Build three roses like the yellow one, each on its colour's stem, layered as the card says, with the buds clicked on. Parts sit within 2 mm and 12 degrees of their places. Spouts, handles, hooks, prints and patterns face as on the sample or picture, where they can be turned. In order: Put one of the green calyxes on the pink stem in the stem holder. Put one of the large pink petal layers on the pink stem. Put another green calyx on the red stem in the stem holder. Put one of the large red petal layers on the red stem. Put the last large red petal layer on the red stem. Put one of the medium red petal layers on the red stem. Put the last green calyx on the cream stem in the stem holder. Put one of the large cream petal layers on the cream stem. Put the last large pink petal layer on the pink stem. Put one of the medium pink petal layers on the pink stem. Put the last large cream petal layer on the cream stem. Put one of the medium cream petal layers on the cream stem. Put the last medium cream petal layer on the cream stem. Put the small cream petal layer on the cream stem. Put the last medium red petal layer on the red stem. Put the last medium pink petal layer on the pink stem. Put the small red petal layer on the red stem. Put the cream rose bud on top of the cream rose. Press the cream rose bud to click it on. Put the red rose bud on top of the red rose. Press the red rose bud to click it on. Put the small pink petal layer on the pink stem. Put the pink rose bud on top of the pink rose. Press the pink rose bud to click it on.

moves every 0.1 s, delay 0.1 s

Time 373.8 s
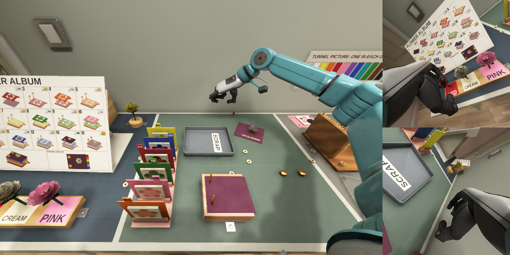C540 R538578385503595531400500508021t516522606i517572607m506544574e600540313 L387564267500600501526501403024t516481606i517426608m506457574e377544178 E472540

R537519523503504500500
R530517518502503500500
R521515512502502500500
R512513507
R506508504
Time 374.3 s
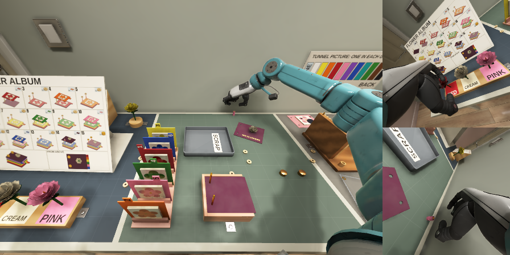C540 R555588395504594534401500513021t516522606i517572607m506544574e602544312 L387564267500600500526501403024t516481606i517426608m506457574e377543178 E472540

hold
hold
hold
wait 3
R499507500500501500500t501502500i501495500
R498515500
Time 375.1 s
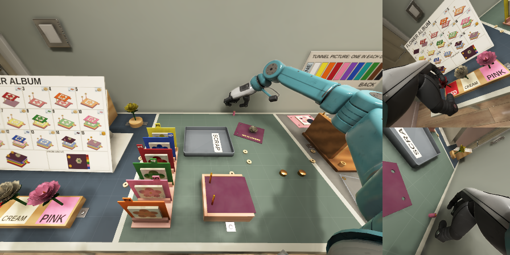C540 R555589395504594534401500513021t516522606i517572607m506544574e601545312 L387564267500600500526501403024t516481606i517426608m506457574e377544178 E472540

R499519500
R499517500t500503500i500497500
R500513500t500503500
R500509500t500503500
R500505500t500499500
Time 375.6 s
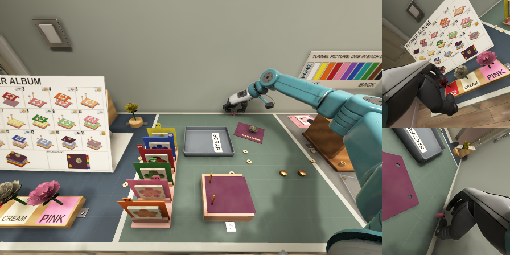C540 R555597395505594534401500514015t517525606i517566607m506544574e601547312 L387564267500600500526501403024t516481606i517426608m506457574e377543178 E472540

Rt500499500i500498500m500500498
Ri500500501m500499500
Rt500501500i500499500m500500499
Rt500502500i500501500m500500501
Rt500502500
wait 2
R500500500499500499500t501505500i501495500
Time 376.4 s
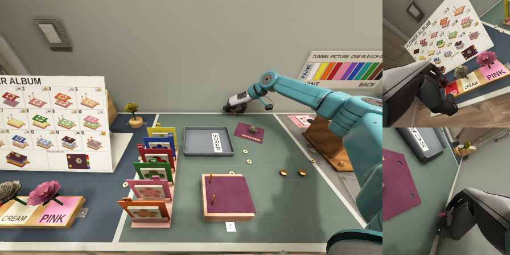C540 R555598395505594534401500514013t517527606i517566608m506544574e601548312 L387564267500600500526501403024t516481606i517426608m506457574e377544178 E472540

hold
R499500501
Ri500495500
Rt500502500i500495500
Ri500495500
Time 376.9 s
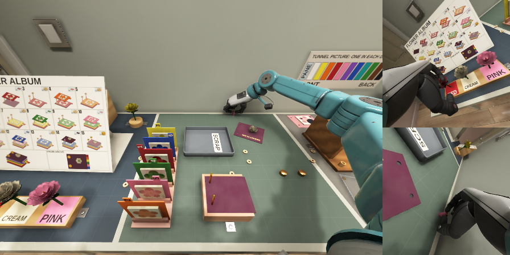C540 R555598396506594533401501514005t518532607i518560608m506544574e600548313 L387564267500600500526501403024t516481606i517426608m506457574e377544178 E472540

Rt499503500
Rt500499500i500499500
Rt500501499i500498499m500500499
Rt501501498i501497498m500500497
Rt501504498
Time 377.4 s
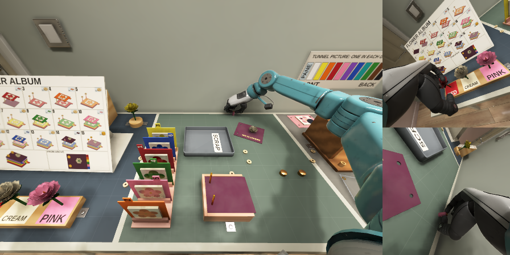C540 R555598396506594533401501514002t517533607i518557608m507544573e600548313 L387564267500600500526501403024t516481606i517426608m506457574e377544178 E472540

Ri500497499m500500497
Rt500503499i500497499m500500497
Rm500500497
R500497500i501496499m500500497
R500493500m500500497
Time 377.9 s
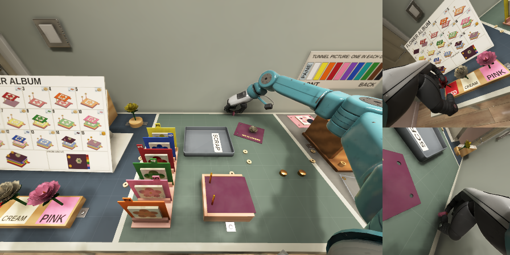C540 R555598396506594533401501514001t518534606i519556608m507544568e600548313 L387564267500600500526501403024t516481606i517426608m506457574e377544178 E472540

R500489500t500503499i501496498m500500497
R499487499
R494484496500499500500
R486482492500498500500e503490498
R473479484500498500500
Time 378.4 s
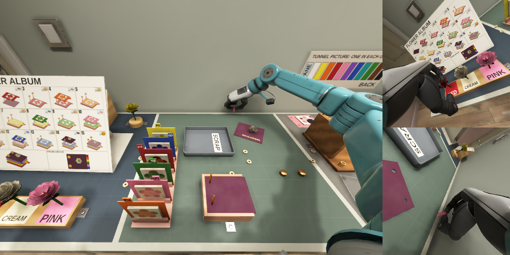C540 R553592394505594534401501513001t518534606i519556608m507544565e601546313 L387564267500600500526501403024t516481606i517426608m506457574e377543178 E472540

R462476477500497500500
R457476473500496500500
R455477472500496501500
R455478471500496501500
R455478471500496500500
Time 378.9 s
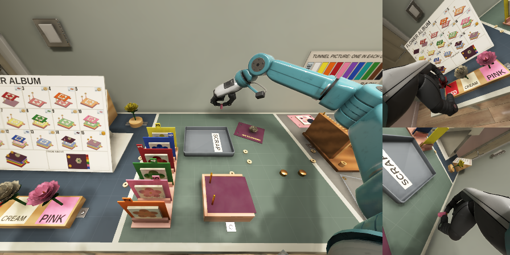C540 R532579382503594534400500507001t518534606i519556608m507544565e601541313 L387564267500600500526501403024t516481606i517426608m506457574e377543178 E472540

R456478471499496500500e486490509
R456479471499496500500e485489509
R456479470500496501500e482489510
R456480469500496500500
R456479468500496500500
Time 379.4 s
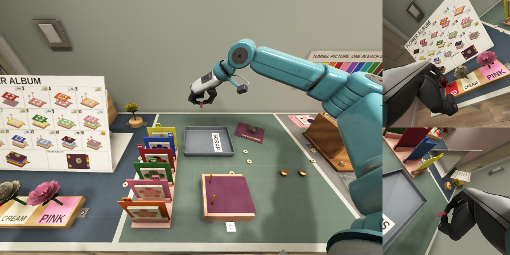C540 R509568366501594534400501500001t518534606i519556608m507544565e594537317 L387564267500600500526501403024t516481606i517426608m506457574e377544178 E472540

R457481468500496501500
R457481468500496501500
R457481467499496500500e470485509
R457481467500496500500e466483508
R457482467500495500500e466484506
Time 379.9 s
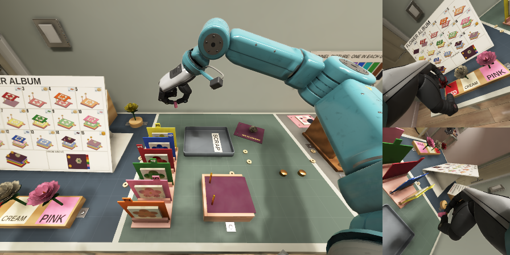C540 R485558349498594534400501493001t518534606i519556608m507544565e580531323 L387564267500600500526500403024t516481606i517426608m506457574e377543178 E472540

R457485466500495501500e465485504
R457490465500496501500
R458498464500496500500
R458506463500496500500
R458511463500496501500
